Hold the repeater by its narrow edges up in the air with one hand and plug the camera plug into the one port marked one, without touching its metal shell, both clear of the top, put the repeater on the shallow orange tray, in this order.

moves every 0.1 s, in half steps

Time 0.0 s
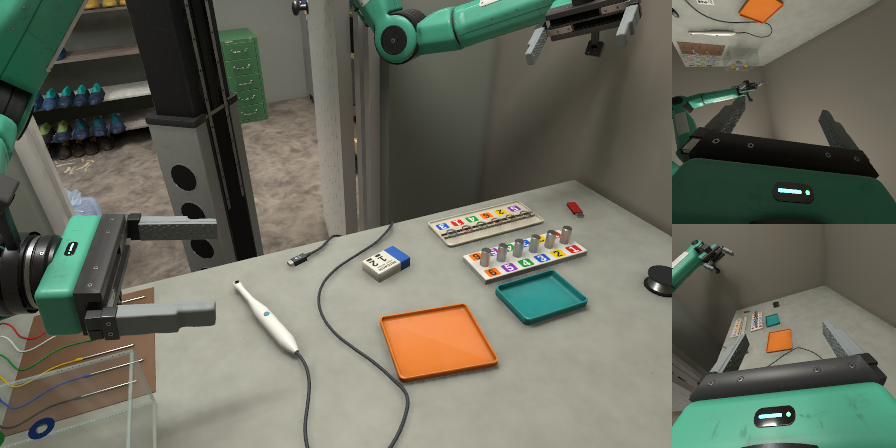C532 R468562336597517517517504402110e376544411 L583542422448532420574470440110e535551510

R499498502500500500481 L498498503500500500460
R498498503499498502500 L491500499501502496460e506500506
R499498504498496503500 L480506494502508489460e512500518
R500498507494492508500 L466512487503514481460e512500515
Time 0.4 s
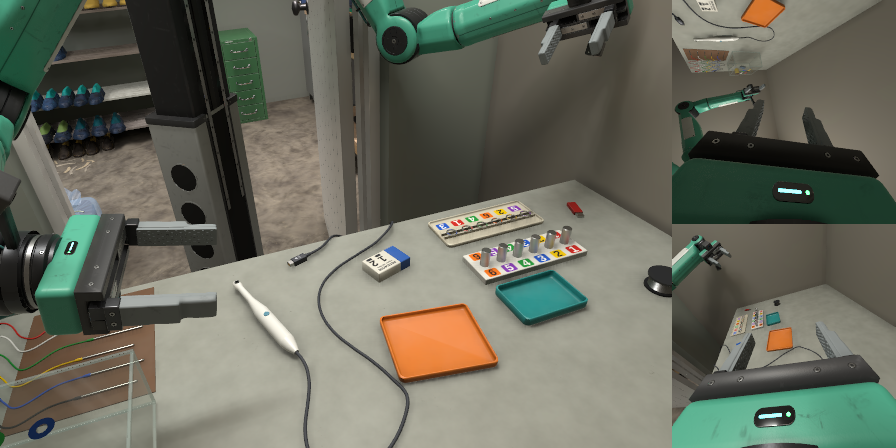C532 R468562336596519519519503402091e375544410 L581543421447536423570467437048e536551512

R501498510492486512500 L453518481503518473500e504500505
R502498511488482514500 L444520480504522472500
R504500512488482514500 L441520480505524470500
R507500514490482515500 L443522481504524469500
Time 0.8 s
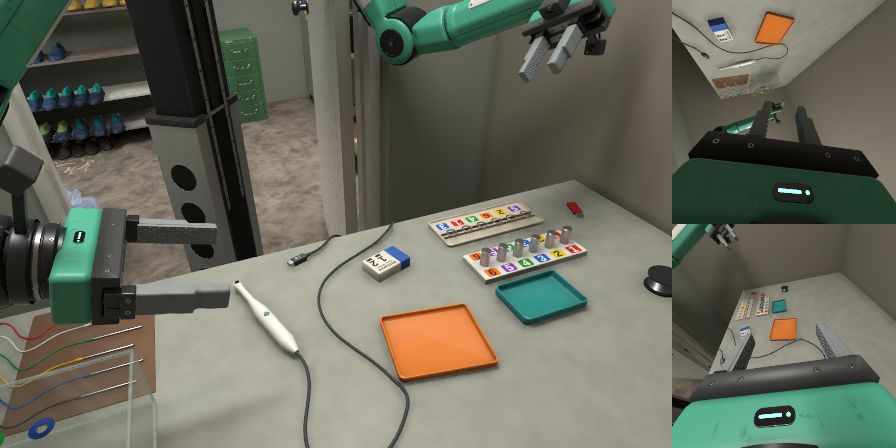C532 R469562338591529528530499405091e373539403 L570547416445549432552457426036e536551513

R509502515490480515500 L444522483503526471500
R510502518490480515500 L445524485503526473500
R510502518490480515500 L444524487502526472500
R511504519490478515500 L444524490500528474500
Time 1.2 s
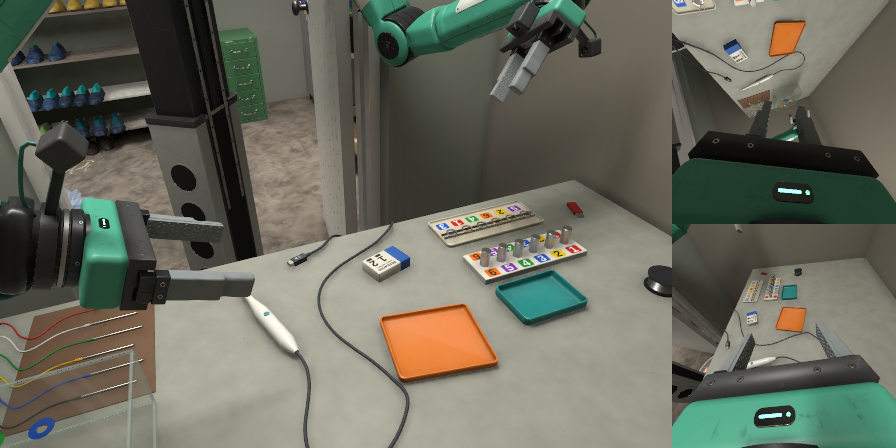C532 R471564341581544540546496411091e372534395 L556554412445564446522449417036e535551511

R515506522491478513500 L444524490500528474500
R516508523491478513500 L446524491500528474500
R518508524492478512500 L447526494499530476500
R521508526492478512500 L448526495499530476500
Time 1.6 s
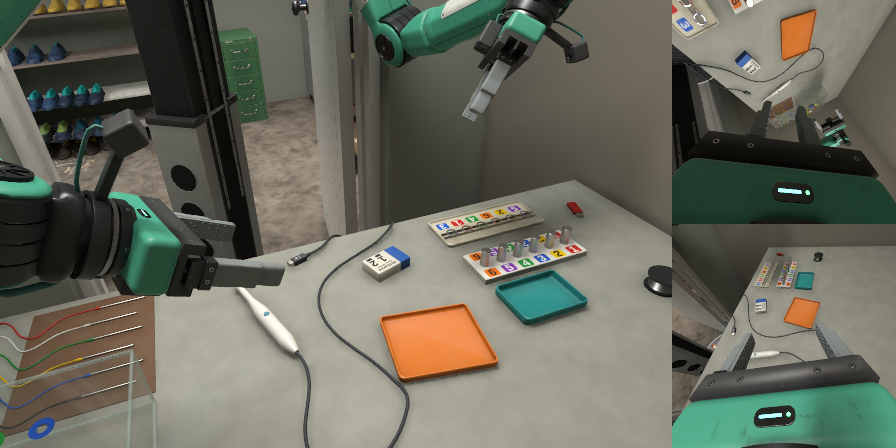C532 R476566346568553550561496421091e373530386 L545560409447574458493448415036e534551510

R522512529492476512500 L447526496499530476500
R523512530493476510500 L448526499498530477500
R525514531493476510500 L450528500498530477500
R528516533493476510500 L450528500497530476500
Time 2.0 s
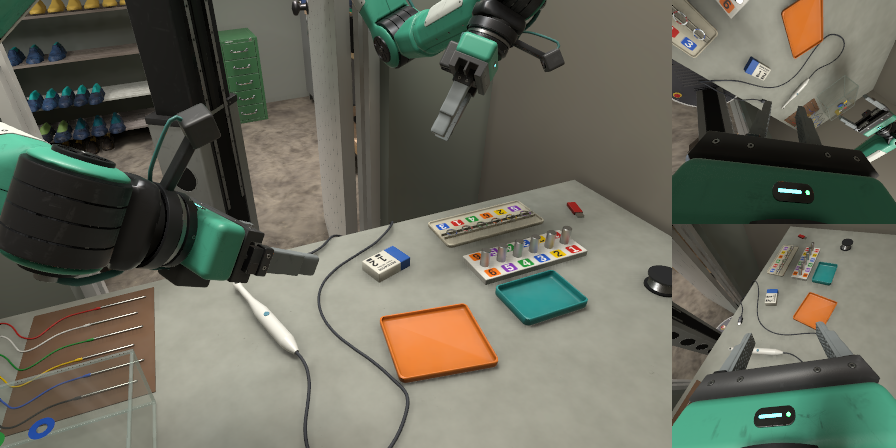C532 R481570352553561558575498434091e377528377 L533566408454583469465451421036e533551509

R530516534494476508500 L451530501497532476500
R530516534496474507500 L452530504497532479500
R531518537494474506500 L452528504497532479500
R531520537494474506500 L453530505497532479500
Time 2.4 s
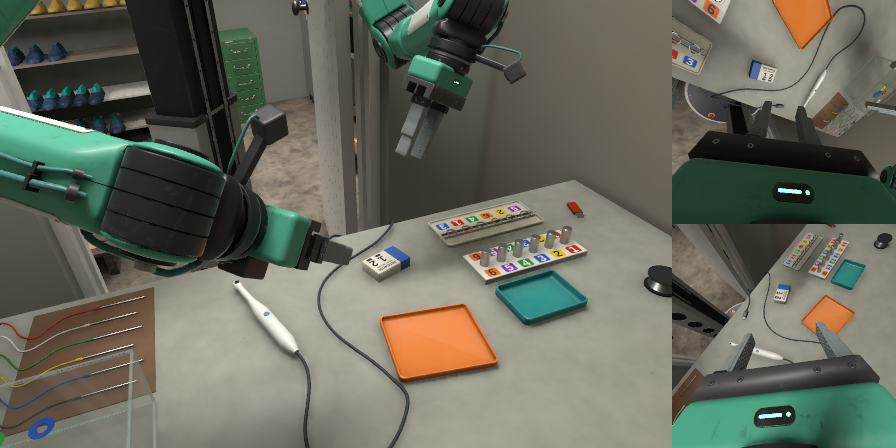C532 R489574360538566565586500450091e385526368 L523573408462590478438457434036e533552509

R531522540496474507500 L455530506496532481500
R531522540497474505500 L457530507496532481500
R531524540496474502500 L457530507498532482500
R533526541496474502500 L456528509497534483500
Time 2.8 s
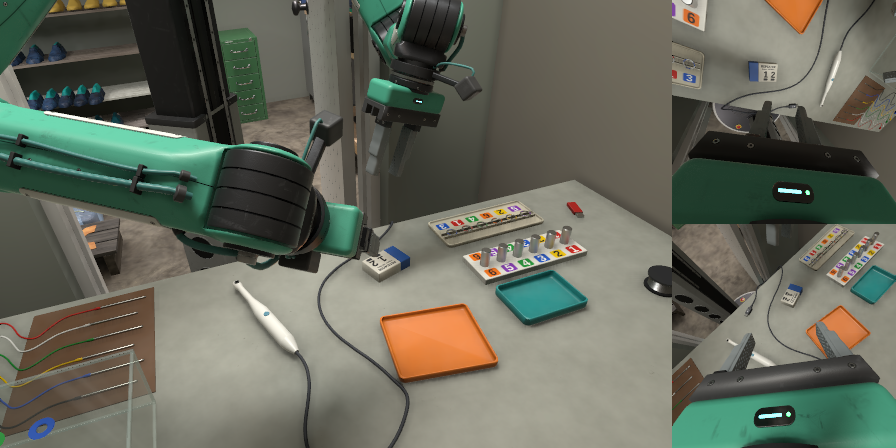C532 R496580368522569569595502468091e395528360 L513580409471594484418467453036e532552508

R533526541498474503500 L457530510495534482500
R531524540498474503500 L459530511495534482500
R530526541497474501500 L460530510495534485500
R530528541497474501500 L460530510495534485500
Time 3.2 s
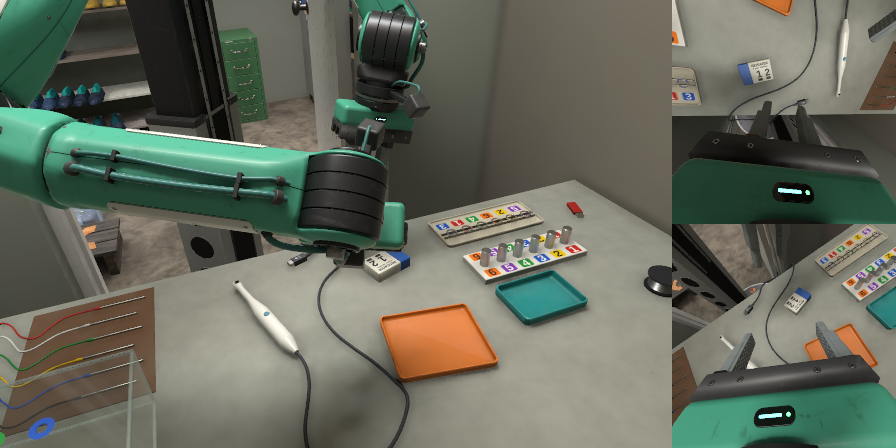C532 R502586375508570571599504486091e408533357 L505587411478597487407475474036e532552508

R528528540499474502500 L462530511495536485500
R527526539500474500500 L463528509494536487500
R524526540498474499500 L465528510493536488500
R522528539498474499500 L465528510495536489500
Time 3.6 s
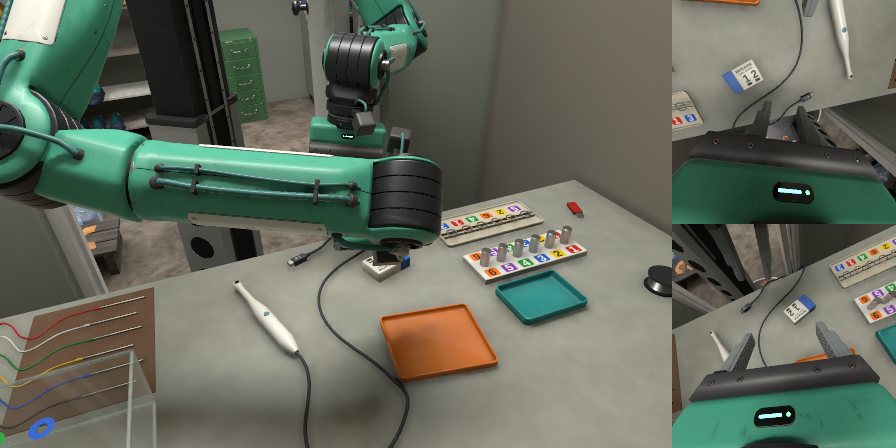C532 R509593385491571570600504508091e421540358 L497594413486598488401487505036e532551507

R521528538500474500500 L466528511495536489500
R518526538501474498500 L467526510494536491500e490504501
R518526538499474497500 L468526508493536493500e490506501
R515528536501472498500 L468526508493538496500
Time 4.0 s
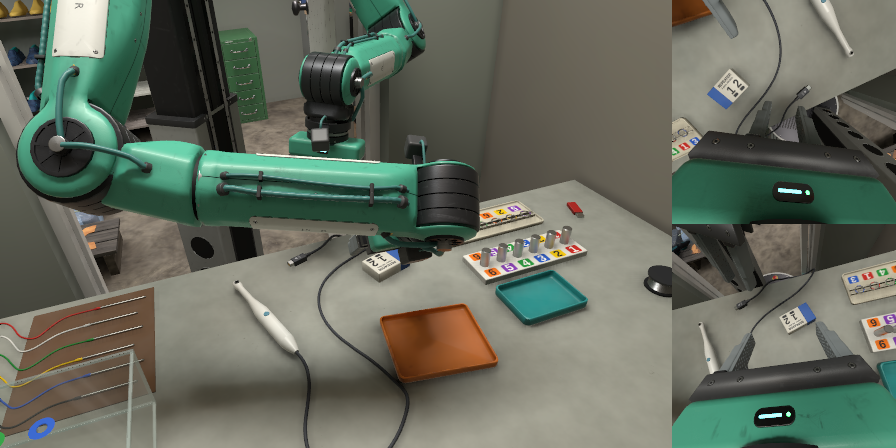C532 R514600393478570567596503528091e433545362 L489601414489599487406494533036e531552507

R513528535501472498500 L471524507493538496500
R512526532501474498500 L472522506492538497500
R510526533501474498500 L472522506491538499500
R509524530502476497500e541506510 L475520505492536502500
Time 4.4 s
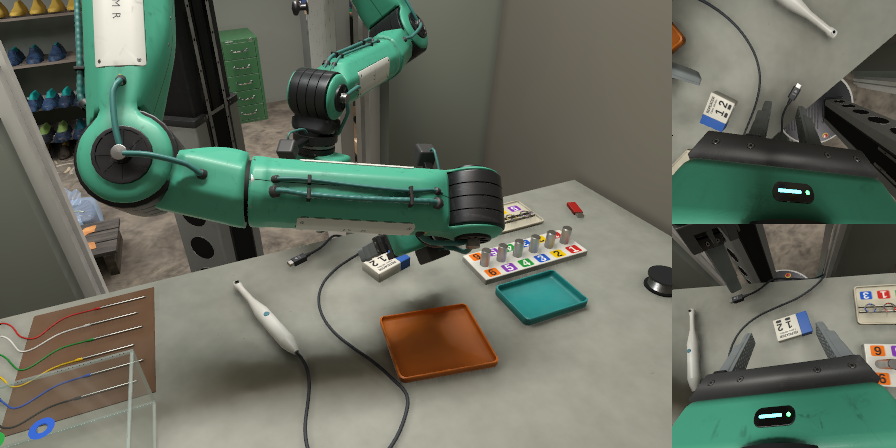C532 R516606400465569563588502548091e443549365 L484606415486598485420498559036e531551507

R506520528502478497500e539496499 L476518503493534503500
R502514518501484498500e530494494 L482514502493528503500
R499510512500490500500 L486508503496520502500
R500504507498494499500 L493504503497510501500
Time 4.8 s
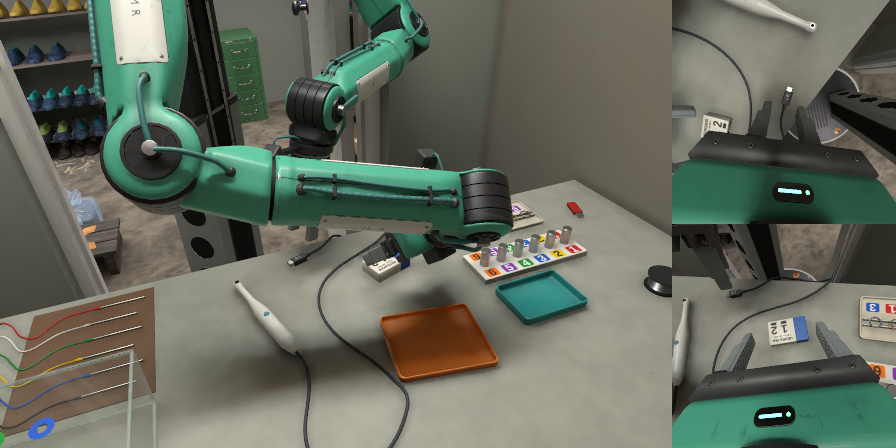C532 R517610403459569559583500556091e450549365 L480609415482597484431499573036e532551506

hold
hold
hold
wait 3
R497496505 L498498503
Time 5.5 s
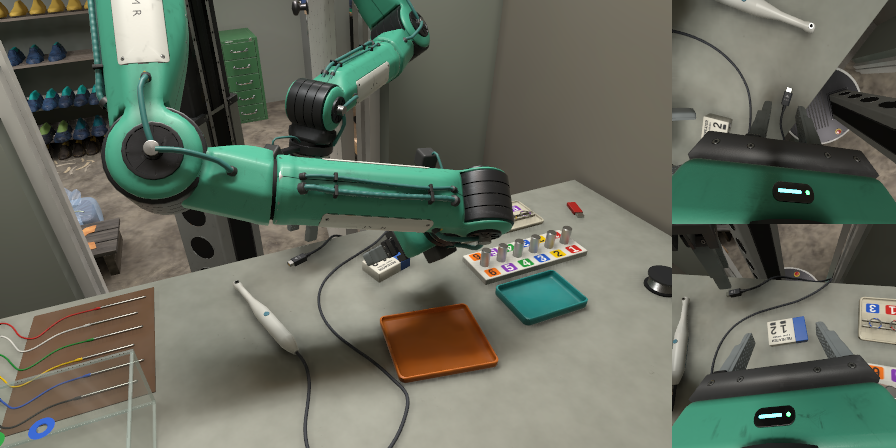C532 R517610403459570559582500557091e450549365 L480609415482597484432500574036e532551507

hold
L499498504
L499498504
hold
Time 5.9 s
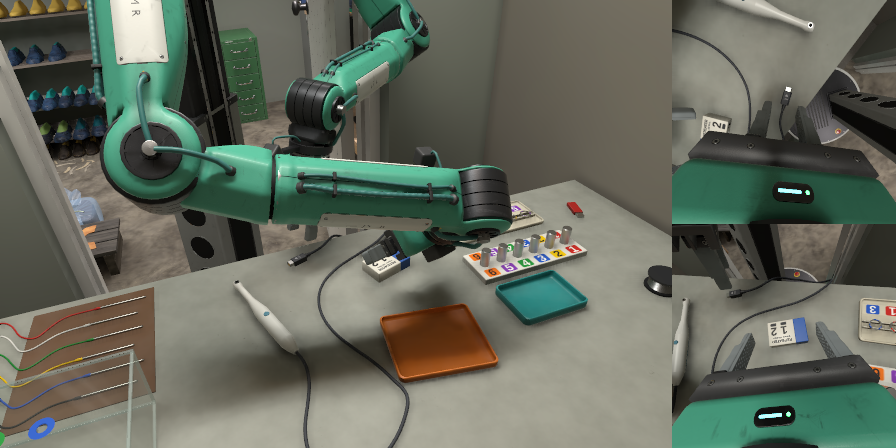C532 R517610403459570559582500557091e450549365 L480609415482597484432500574036e532551507

R499500502500500500490 L499500502499502502500
R499508504 L496510502498506503500
R500518507500502500500 L495522504496510502500
R499526509 L492536504494514506500
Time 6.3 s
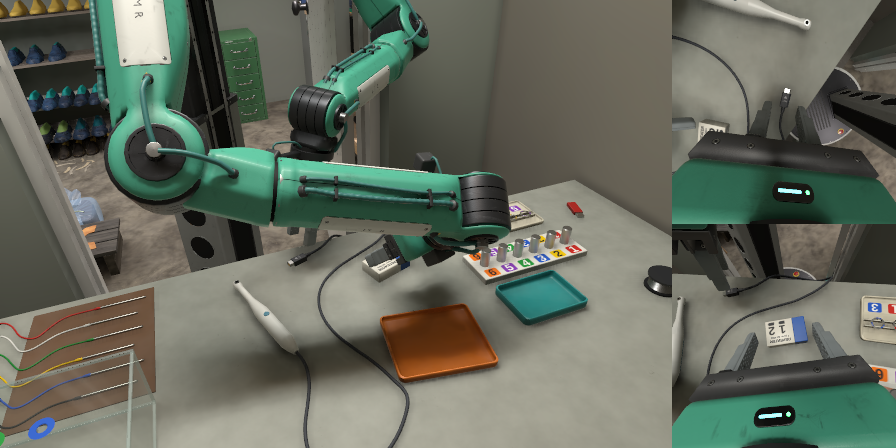C532 R517613404459569559582500557081e450549366 L479613415479596483437500577036e532551507

R497532508500502500500 L491542503493516507500
R497528508 L493538503495510504500
R497522508 L494528501499504502500
R496514507 L496518499
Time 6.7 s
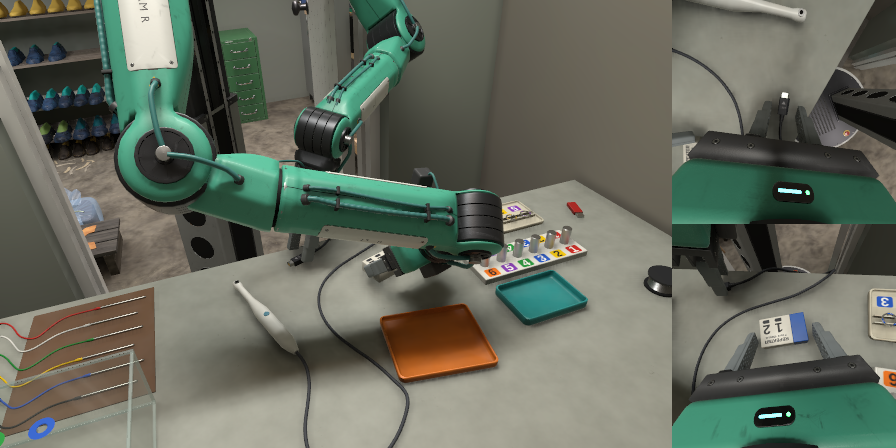C532 R517618405459569560583500556081e451551369 L478620415475595482442500581036e530553509

R497506505 L497510501
R498502503 L499504502
hold
hold
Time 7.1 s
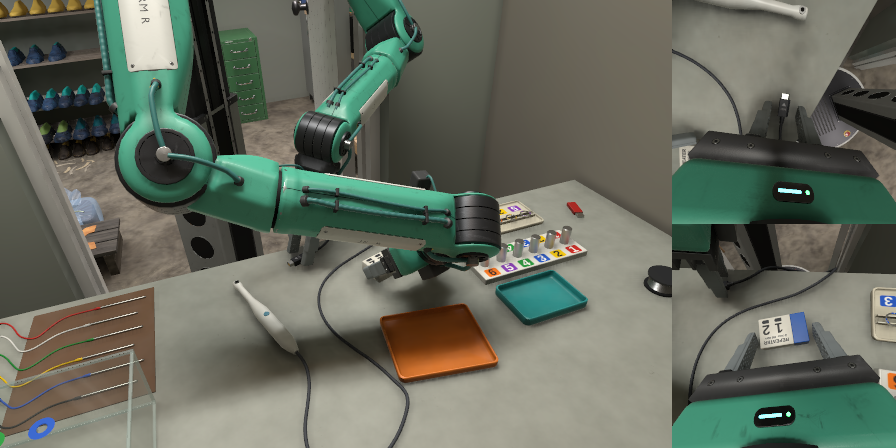C532 R516620406459569560583500556081e451551369 L478622415475595482442500581036e529553508

R499496502500500500460 L501498503498500499464
R499496502500500500460
R499498502500500500460
R499498502501500498490
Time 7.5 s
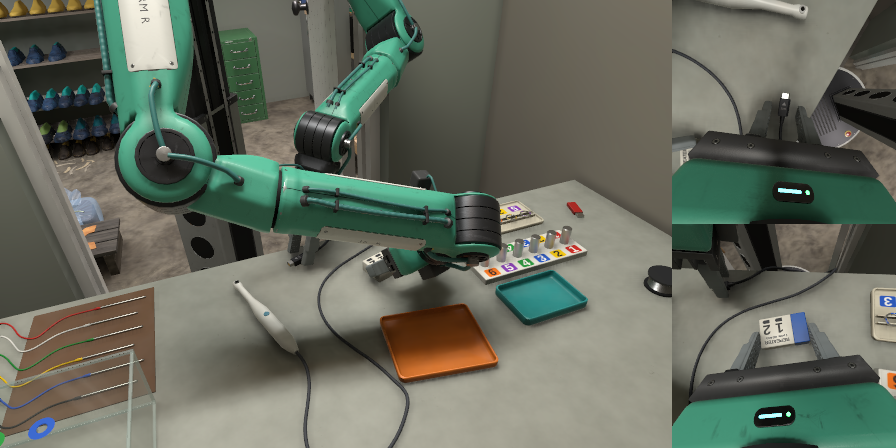C532 R516619406459569560583500556069e451551369 L478622415475595482442500581033e530553509

R499498502500500500490
R499498502500500500490
hold
hold
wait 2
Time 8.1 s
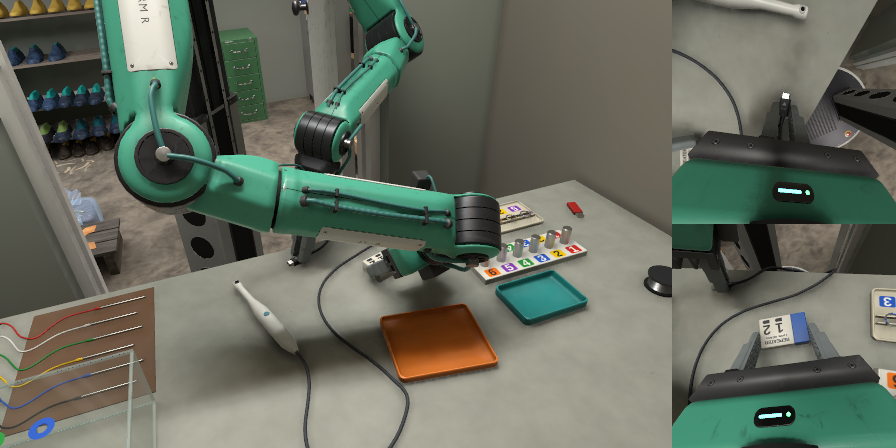C532 R516619406460569560583500556069e451551369 L478622415475595482442500581015e530553509

R501488503 L498488503
R499476502 L499476502
R497460498498502499500 L503462499500502500500
R494450491497508498500 L507454497
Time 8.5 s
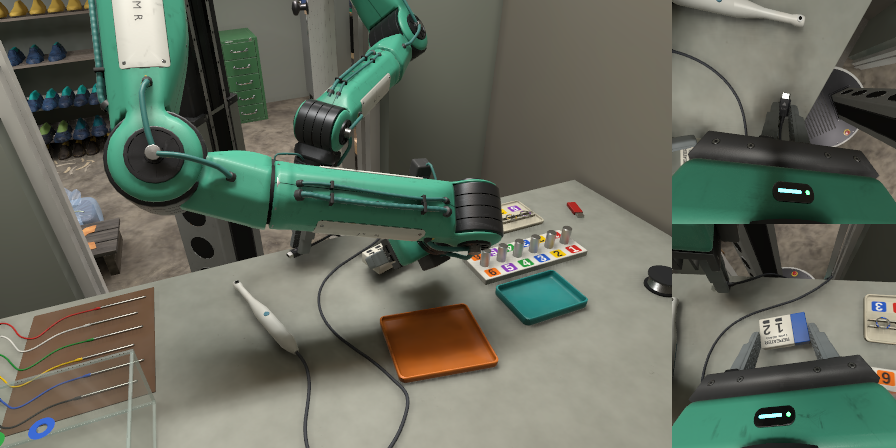C532 R516613405461570560583499555069e449550367 L479616415475595482443500582015e531552508

R488452475493516496500 L512462489499504502500
R484460463492522494500 L521474483497506501500
R481468456490528493500 L527484477497506501500
R480474453489532491500 L531490475494506501500
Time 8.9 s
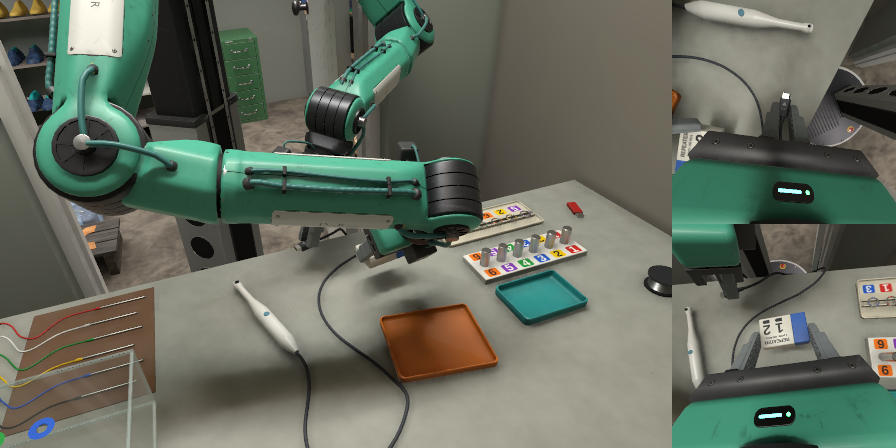C532 R513605396476576560592499539069e437545361 L484611410473595482446501584015e534549506

R480476453488532490500 L534492474494506501500
R484476456488532490500 L531492475494506501500
R486478460489532491500 L531494475493506500500
R485480461489532491500 L532492473493506500500
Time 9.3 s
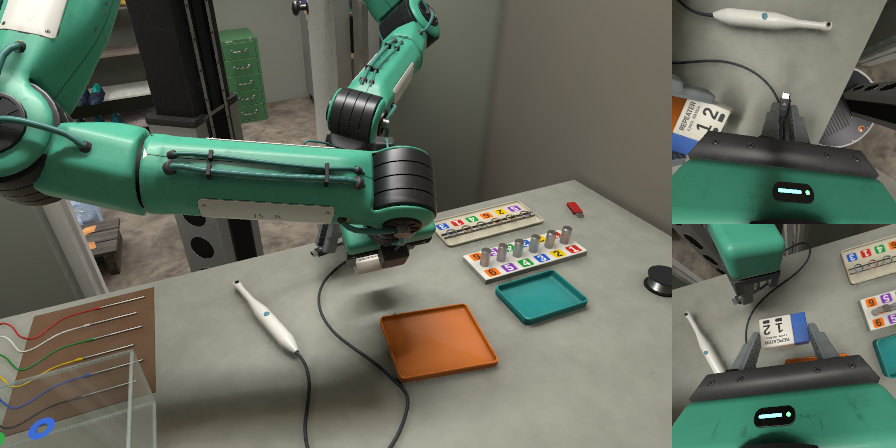C532 R509600386496582557599494515069e422537356 L491610404472594478450505586015e537547504

R487480465488532490500 L534492474493506500500
R489482466488532490500 L530492477493506500500
R491482470488532490500 L530492477490506501500
R492484473488532490500 L531490475490506501500e510484488
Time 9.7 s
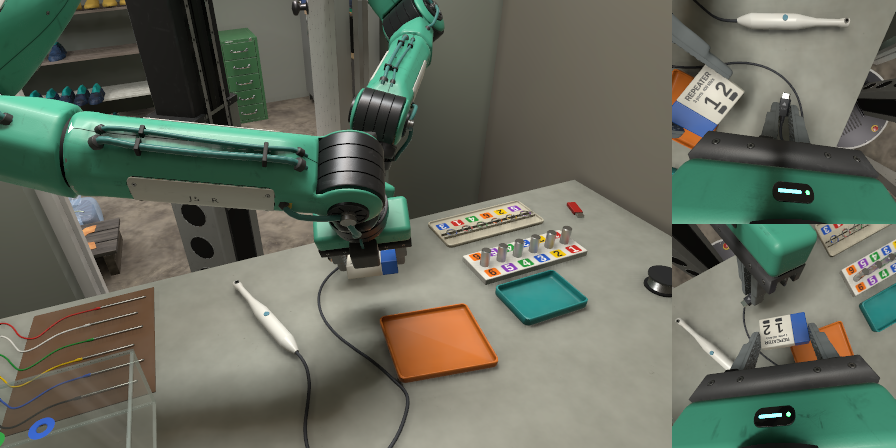C532 R507597378516587547599486492069e409529354 L498609398470592474454510588015e538544502

R494484477488532490500 L533490476490506501500
R495484478488532490500 L530490477490506501500
R497486479489532488500 L530490477489506502500
R498486482489532488500 L530488477487504501500
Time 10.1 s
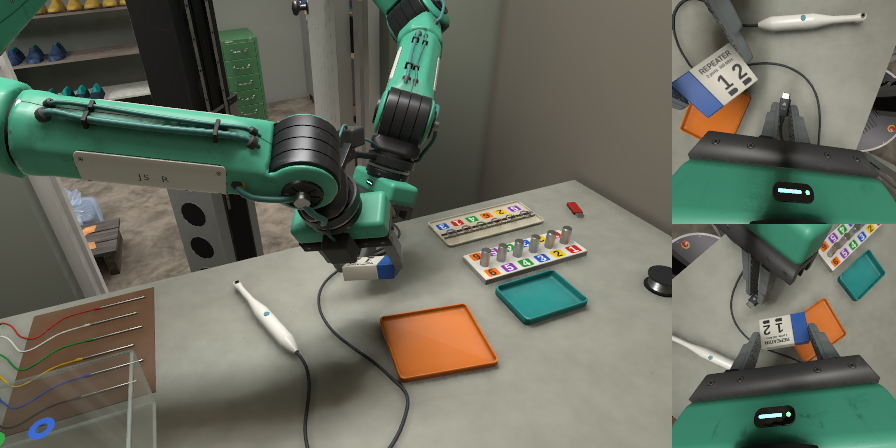C532 R507594372534588533592476469069e399524355 L506607392468589469458516589015e540542500

R497488486489534488500 L530488477486504500500
R499488487489534488500 L530488477486506500500
R499488490488532490500 L530486477484504502500
R503488492488532490500 L528486475484504502500
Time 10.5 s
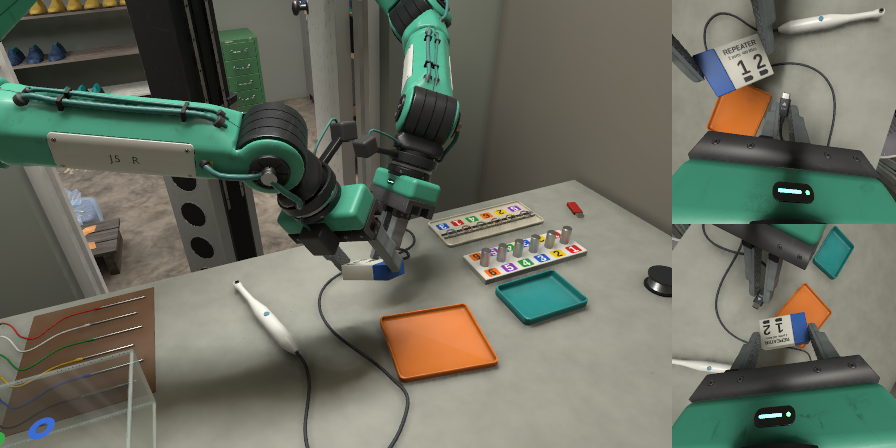C532 R507592369547587516580466450069e390525361 L512604387466585460461526588015e541541500

R504490493489532488500 L530486477483504501500
R504492498489532488500 L530486477482504502500
R504492501489532488500 L530486479480504501500
R506492502489534488500 L529482478478504500500
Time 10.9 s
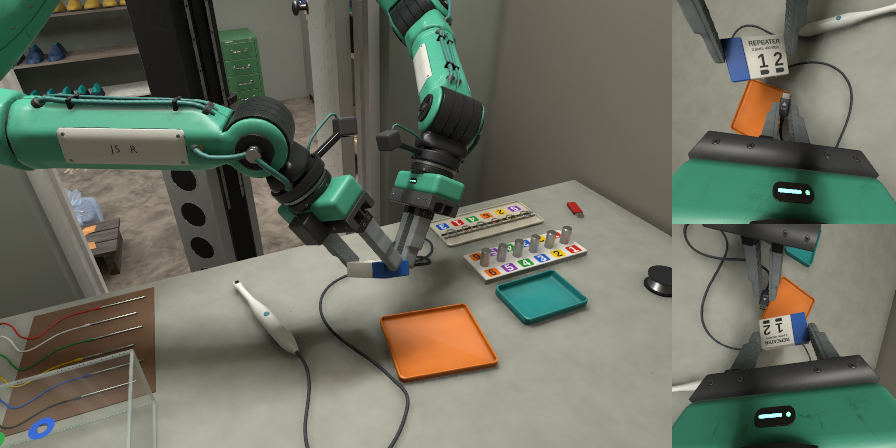C532 R508590368556582496562455436069e385534376 L519602381464579450464538585015e542541500

R507492504491534489500e496556586 L529482478476504501500
R507492507491532489500 L529482478474504502500
R507494507491530489500 L526480479474502502500
R507494507492526490500 L518480481476502501500
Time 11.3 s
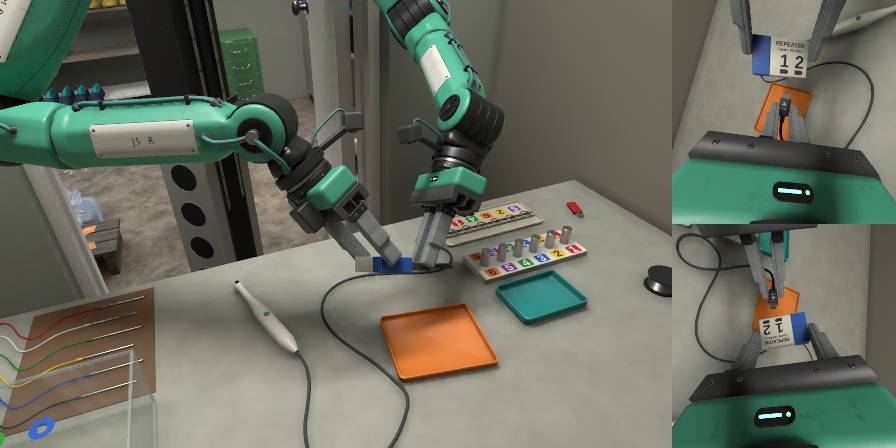C532 R509589369560577477541446427069e384546396 L525598376461568437466552578015e541542501

R504496508494518494500 L500482486483502501500
R501498506495512497500 L487484491490500501500
L482488495
L485492497
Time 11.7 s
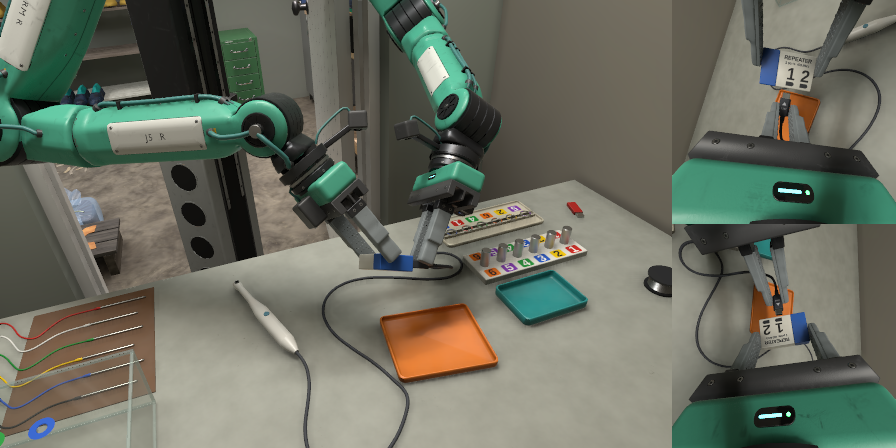C532 R510589369559575470534443425069e386551406 L523595373461563433466557574015e539543502

hold
L496498502
hold
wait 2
L498498503
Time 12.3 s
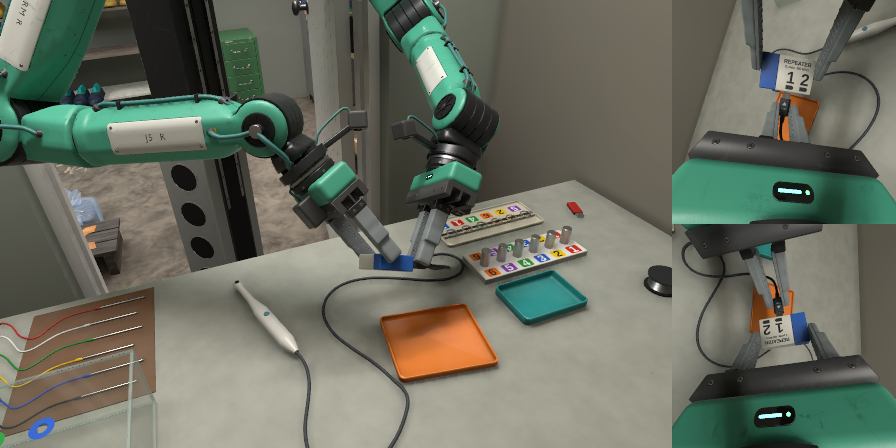C532 R510589370559575470534443425069e386551406 L522595373461563433466557574015e539544502

L497500505498498499500
hold
hold
hold
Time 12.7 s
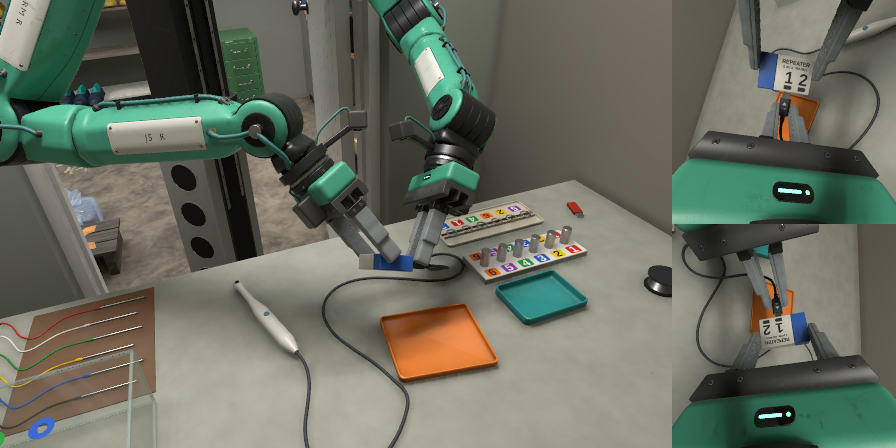C532 R510589369559575470534443425069e386551406 L522595374462563433465558574015e539544502

hold
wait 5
L499496502500498500500
L497496501
L496496502
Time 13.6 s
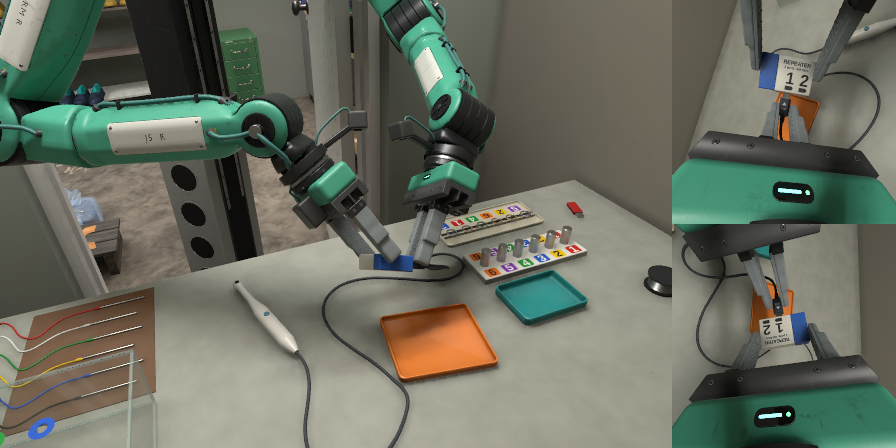C532 R510589369559575470534443425069e386551406 L522595373462563432465558574015e539544502

L496496502
L496498502
L494498501
L494496501
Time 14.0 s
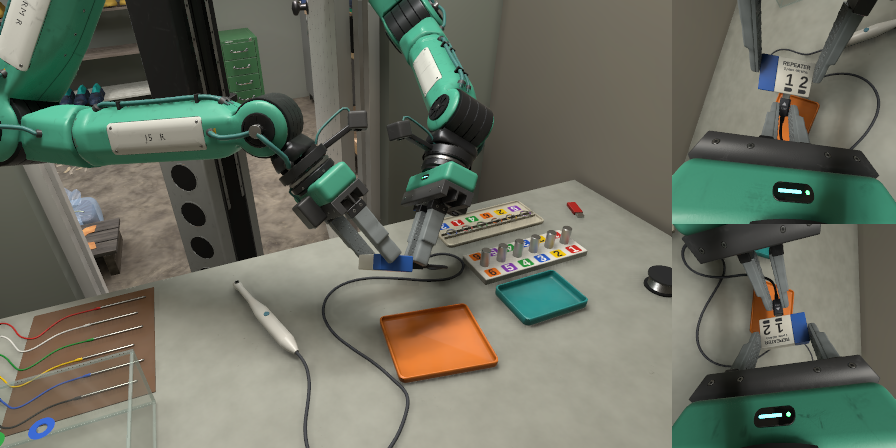C532 R509589369559575470534443425069e386551406 L521595373462563432465558574015e539544502

L492494502
L492494502499502502500
L493496500
hold
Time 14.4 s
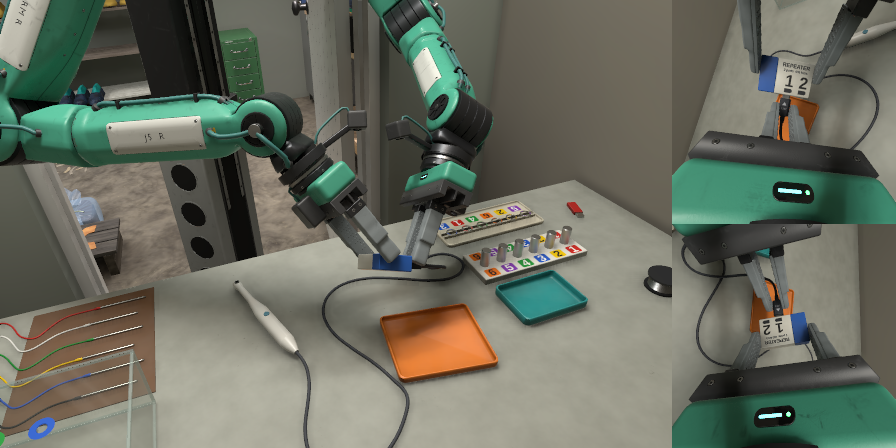C532 R509589369559575470534443425069e386551406 L521595373462563432465558574015e538544502

R502498504 L494496501
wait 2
R507500504501498496500 L493496500
R512502503502498494500 L490494501499502502500
R512502503 L484494499498502503500
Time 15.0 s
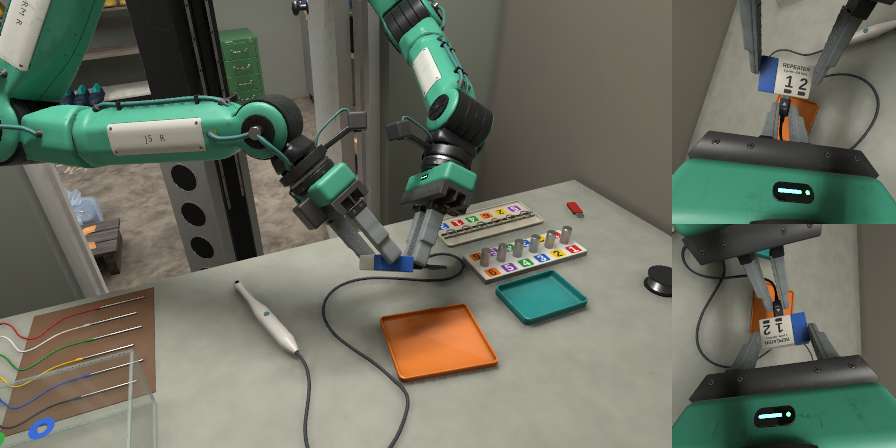C532 R510590370560574471534443425069e386551406 L521595373462563432465558574015e538544502

R512502503501498496500 L481492497497504505500
L478490497
hold
L479490498
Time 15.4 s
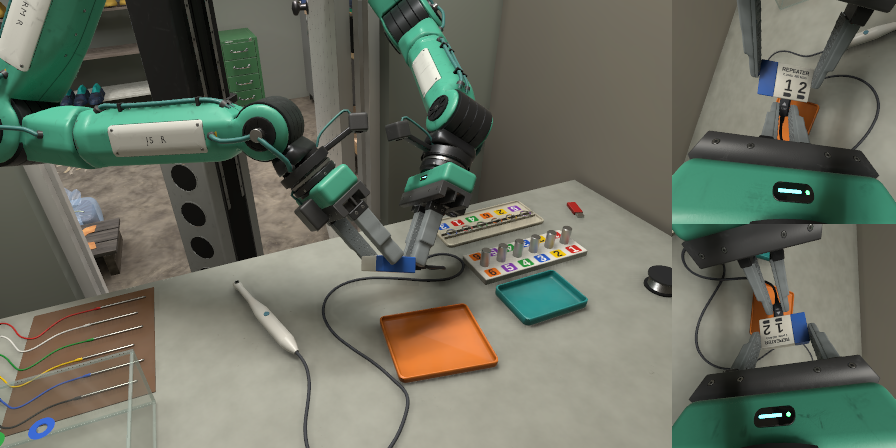C532 R510590369560574471534443425069e386551406 L521595373462563432464558573015e538544502

hold
R505498503 L484492499499502502500
R499496504500500500500 L489492502500502500500
R497494505e502500494 L493494503500502500500
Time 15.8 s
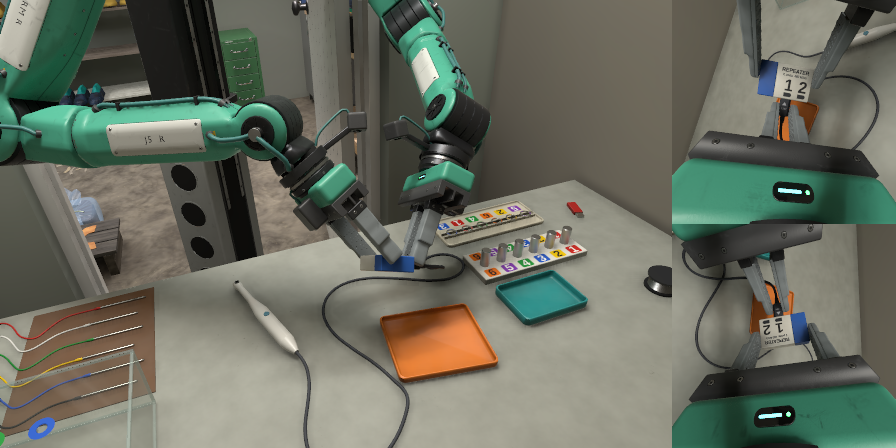C532 R510589369560574471534443425069e386551407 L520595373462563432464558574015e538544502

R496494502499502502500e500498493 L499496504500500500500
R496496502e502498494 L501498503499498497500
Re501500498
hold
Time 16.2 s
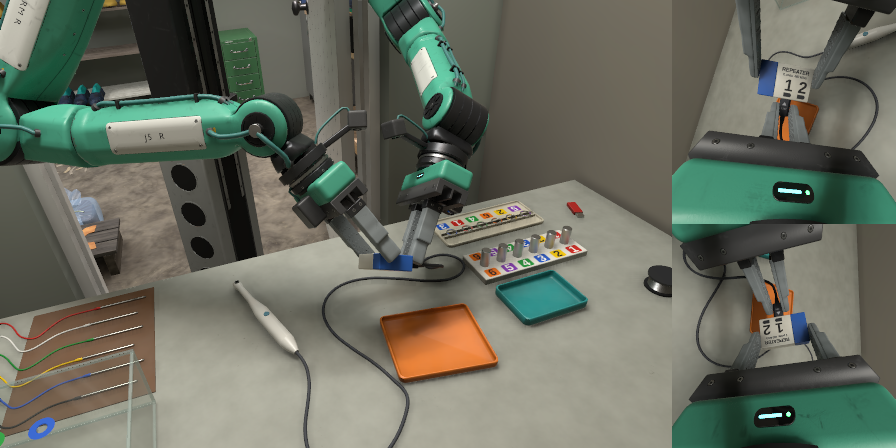C532 R509589370559575470534443425069e386551406 L520595373463563432465558573015e538544502

hold
R499498502 L501498503500500500500
R501498503500498500500 L501498503500500500514
L499498502
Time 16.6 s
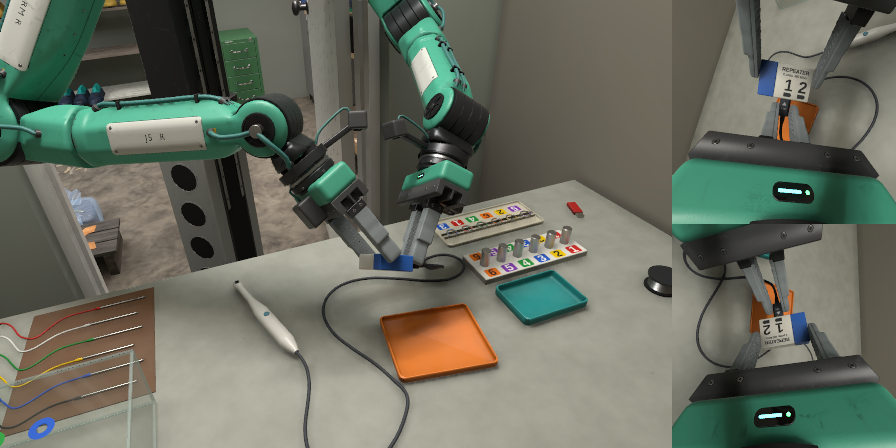C532 R510589370560575470534443425069e386551406 L520595373462563432464558573025e538544502

hold
hold
hold
L498494506
L500490507
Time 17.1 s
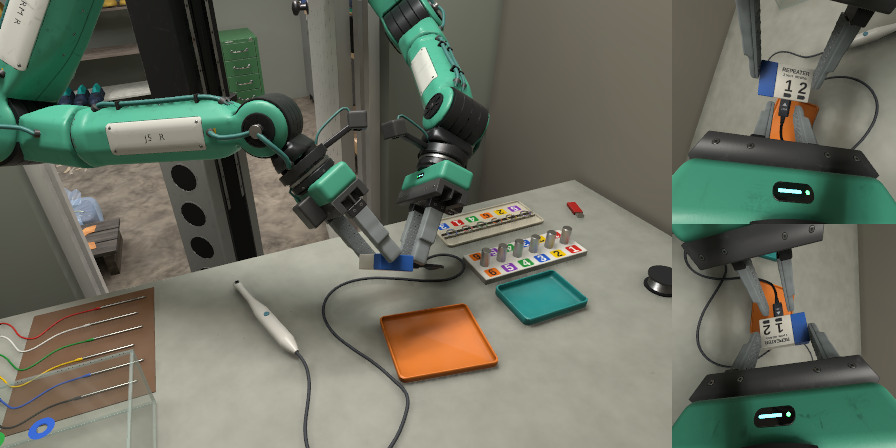C532 R510589370560575471534443425069e386551405 L520594373463563432464558573029e539544502

L504484508499500502500e514492504
R499498502 L510476507499498504522
R502502501504500498500 L518464498501494510500
R506508499510498499500 L528456487500490514500
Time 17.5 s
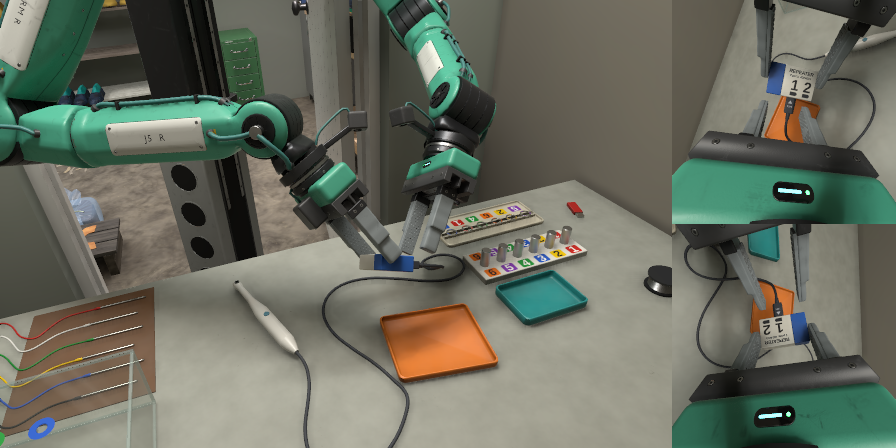C532 R510590370560575471534444425069e386551405 L523589374462562431460556573051e541543503

R509520497518496498500 L537450477499486516500
R512528493526494498500 L541448470500484519500
R515530491530494498500 L540450472500486519500
R517532492533494498500 L535456475499486516500
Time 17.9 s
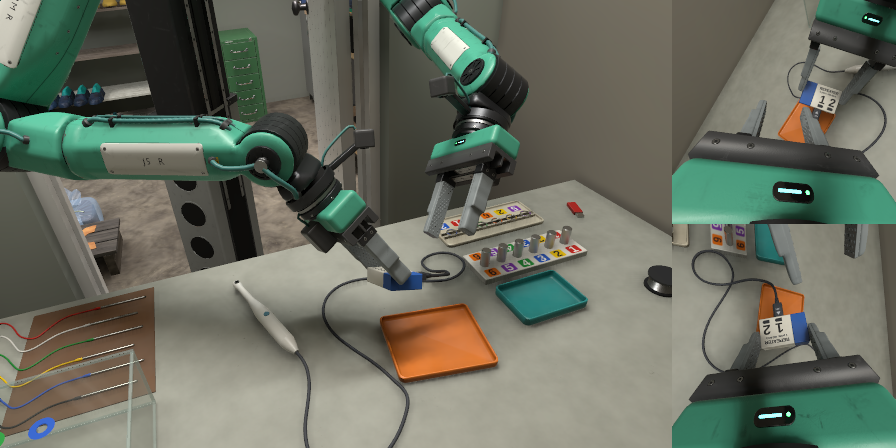C532 R513596368562578488536458417069e388549395 L531579367461556427446550567051e543539500

R517532492534494499500 L527466482498490511500
R515530491535494497500e524478432 L515476491498494506500
R515532491534492496500e526480436 L506488499
R514532493533492498500e531488449 L501496503499498502500
